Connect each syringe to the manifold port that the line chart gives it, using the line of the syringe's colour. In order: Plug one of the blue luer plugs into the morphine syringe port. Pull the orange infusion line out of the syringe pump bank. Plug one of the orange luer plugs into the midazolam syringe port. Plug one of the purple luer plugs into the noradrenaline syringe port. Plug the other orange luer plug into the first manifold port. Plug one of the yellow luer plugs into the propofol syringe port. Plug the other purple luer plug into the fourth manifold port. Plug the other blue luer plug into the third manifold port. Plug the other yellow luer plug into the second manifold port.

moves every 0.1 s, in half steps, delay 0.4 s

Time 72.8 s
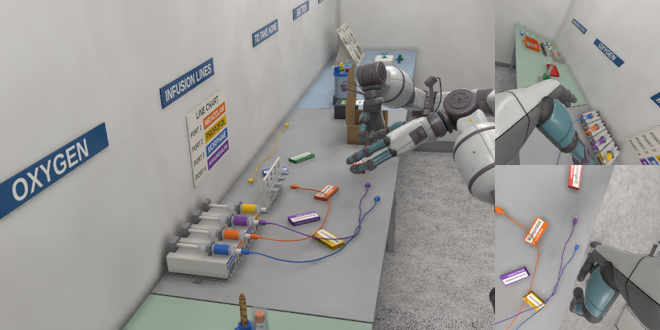C522 R587672689464553423548581534006t524540633i526577635m509554593e669670786 L565633585433544559558481579119t521513652i530370654m506370654e642665481

R483500444516484472500e408452456
R484498438523480468500e395430444
R490494447529480467500e401416443
R494492464532482470500e418406447
R495496487532484478500e443404460
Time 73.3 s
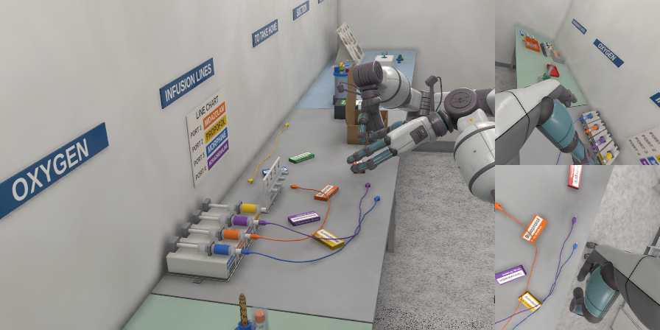C522 R587672685472557423552577538006t524540633i526577635m509554593e661669783 L566633585433544559558482580119t521513652i530370654m506370654e642665481

R493496506531488485500e462390470
R490496519530490487500e478372476
R483498533533492490500e488366476
R475496545536494494500e492370467
